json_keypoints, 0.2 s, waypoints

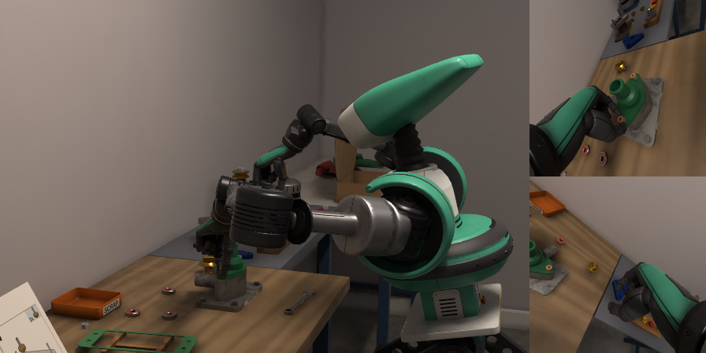R 465 -214 205, -1 1 -100, 100 1 -1, 14, tips 15 26 124, 15 67 125, 6 44 74, -10 40 66, -21 39 60. L 486 58 90, 1 0 -100, -67 74 -1, 7, tips 15 -31 125, 15 -62 125, 6 -43 74, -10 -40 66, -22 -39 60. Base. Camera -102 1554 575, 31 -94 -17, -95 -31 1
{"right": {"points": [466.0, -214.7, 324.6, 447.8, -213.8, 204.8, 481.9, -213.5, 204.5], "thumb": [14.6, 26.2, 124.2], "index": [15.0, 67.1, 125.2], "middle": [6.1, 43.6, 74.1], "ring": [-9.7, 40.2, 66.1], "little": [-21.4, 39.3, 59.7]}, "left": {"points": [484.8, 58.2, 209.9, 477.3, 68.2, 89.8, 495.4, 48.0, 90.0], "thumb": [14.8, -30.8, 124.6], "index": [15.4, -62.4, 125.4], "middle": [6.5, -43.4, 74.4], "ring": [-9.8, -40.1, 65.9], "little": [-21.5, -38.9, 59.6]}, "base": [0.0, 0.0, 0.000]}

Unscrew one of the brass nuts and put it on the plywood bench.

{"right": {"points": [466.2, -214.7, 324.5, 447.9, -213.8, 204.7, 482.2, -213.5, 204.3], "thumb": [14.7, 26.1, 124.3], "index": [14.7, 67.2, 125.4], "middle": [6.0, 43.4, 73.2], "ring": [-9.8, 40.2, 66.2], "little": [-21.2, 39.3, 59.8]}, "left": {"points": [485.1, 58.0, 209.5, 478.8, 64.4, 89.4, 494.4, 51.8, 89.6], "thumb": [14.7, -36.0, 124.6], "index": [15.4, -57.4, 125.4], "middle": [6.4, -43.4, 74.4], "ring": [-9.9, -39.8, 66.2], "little": [-21.3, -38.9, 59.7]}, "base": [-0.1, -0.1, 0.000]}
